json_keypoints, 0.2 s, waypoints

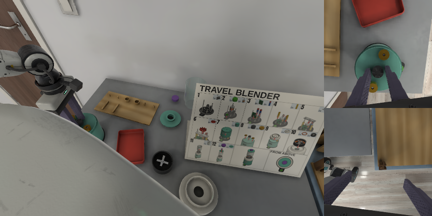R 329 -410 964, 0 0 -100, 18 -98 0, 128. L 227 504 885, 0 0 -100, -86 -51 0, 35. Base. Head 36 49. Camera 133 46 1359, 53 39 -75, 59 -81 0
{"right": {"points": [329.3, -409.6, 1083.8, 316.1, -336.8, 963.8, 342.1, -482.5, 963.8]}, "left": {"points": [226.7, 503.8, 1005.4, 203.0, 489.7, 885.4, 250.2, 518.0, 885.4]}, "base": [0.0, 0.0, 0.000], "head": [0.630, 0.855]}

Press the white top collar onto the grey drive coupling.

{"right": {"points": [329.0, -409.7, 1083.9, 315.8, -336.8, 964.0, 341.7, -482.5, 963.9]}, "left": {"points": [227.8, 501.4, 1025.6, 202.5, 486.4, 905.6, 253.1, 516.7, 905.6]}, "base": [-0.1, 0.0, 0.000]}
